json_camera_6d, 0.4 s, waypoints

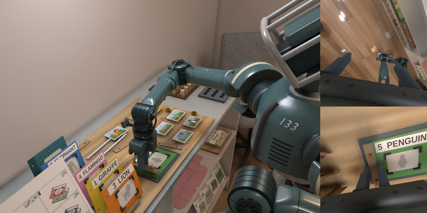R -59 202 1217, -2 87 50, 46 -43 77, 19. L 128 306 607, -2 87 49, -28 -48 83, 110. Base. Camera 827, 2 -87 -49
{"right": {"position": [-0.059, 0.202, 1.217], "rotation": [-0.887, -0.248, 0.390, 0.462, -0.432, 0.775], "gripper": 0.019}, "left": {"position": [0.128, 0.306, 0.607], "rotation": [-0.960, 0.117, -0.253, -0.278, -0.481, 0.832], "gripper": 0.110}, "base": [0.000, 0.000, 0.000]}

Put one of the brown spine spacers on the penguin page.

{"right": {"position": [-0.059, 0.210, 1.222], "rotation": [-0.887, -0.247, 0.390, 0.461, -0.432, 0.775], "gripper": 0.000}, "left": {"position": [0.128, 0.306, 0.607], "rotation": [-0.960, 0.117, -0.253, -0.278, -0.481, 0.832], "gripper": 0.110}, "base": [0.000, 0.000, 0.000]}
